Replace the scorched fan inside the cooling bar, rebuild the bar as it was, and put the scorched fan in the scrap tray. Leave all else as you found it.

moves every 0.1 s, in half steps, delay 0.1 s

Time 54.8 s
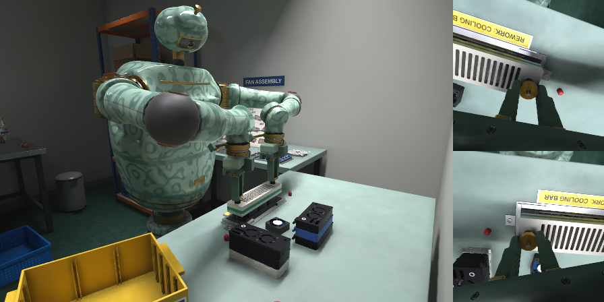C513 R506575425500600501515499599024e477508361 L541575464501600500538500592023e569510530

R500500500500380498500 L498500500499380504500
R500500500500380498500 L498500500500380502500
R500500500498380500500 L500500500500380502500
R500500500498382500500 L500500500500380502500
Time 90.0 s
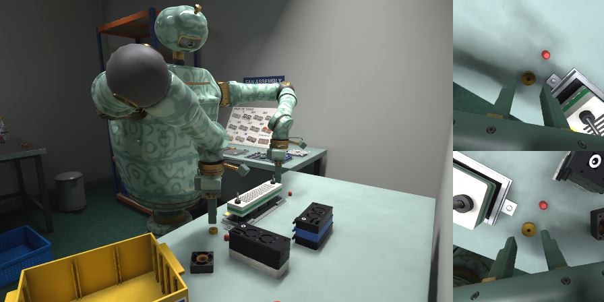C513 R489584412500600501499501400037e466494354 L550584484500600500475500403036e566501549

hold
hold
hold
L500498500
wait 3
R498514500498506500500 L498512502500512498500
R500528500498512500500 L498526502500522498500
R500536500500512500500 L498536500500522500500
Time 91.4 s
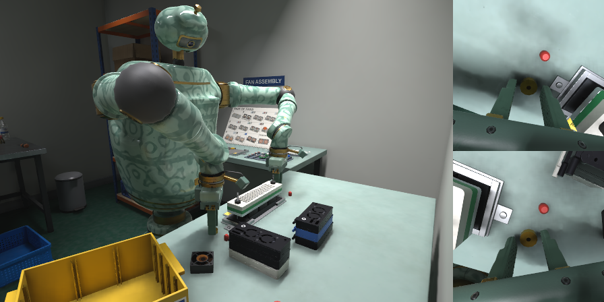C513 R489593412500600500491500400037e468501355 L549594484500600500459500409036e566507547

R498504500
hold
hold
R500498500500500500475 L500498500500500500475
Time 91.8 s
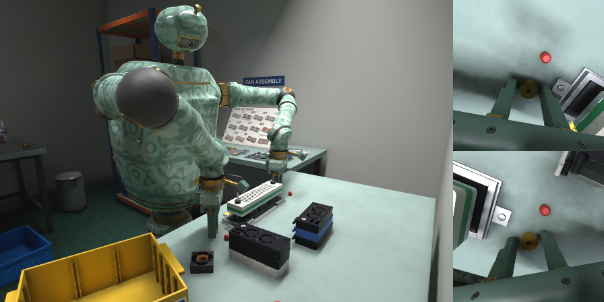C513 R489594412500600500491500400037e468502355 L550595484500600500459500409036e566507547

hold
hold
hold
hold
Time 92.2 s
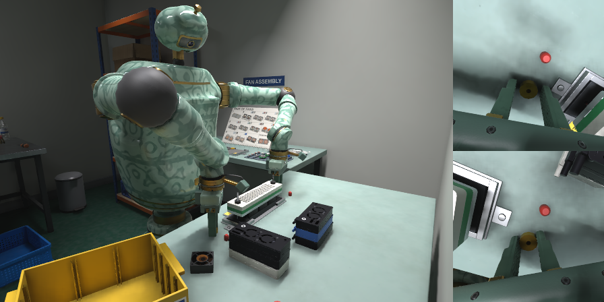C513 R489594412500600500491500400025e468502355 L550595484500600500459500409036e566507547

hold
hold
hold
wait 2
R500480500 L498482500
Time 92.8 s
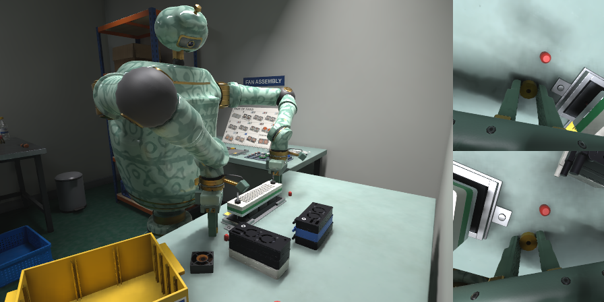C513 R489594412500600500491500400025e468502355 L550595484500600500459500409024e566507547

R500460500 L498462502
R498440502 L500442502
R498428502 L500430502
R498416500 L500418500
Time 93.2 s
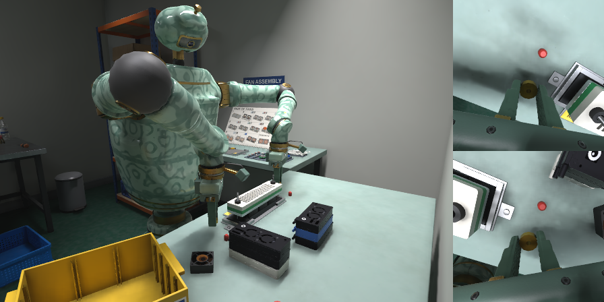C513 R489583412500600500491500400025e465493354 L550583484500600500459500409024e566501550

R500412502 L498414500500498500500
R509422508500496500500 L495422493502494500500
R520436514500490500500 L491436482502488500500
R538460526502480500500 L487458465502478500500
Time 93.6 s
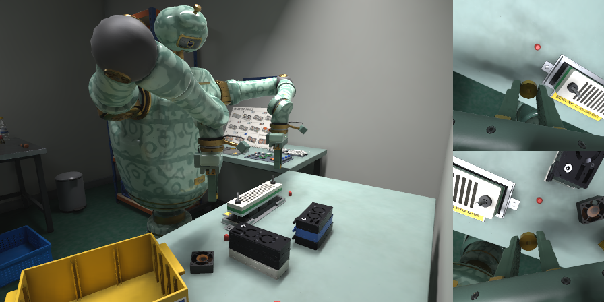C513 R491566414500600500495500400025e462482355 L549567482500600500463500407024e565491550

R552480535502474500500 L480478449500468500500
R561492541500470500500 L476490438500462500500
R561496541500470500500 L476496436500460500500
R550498535500474498500 L478498447500466502500
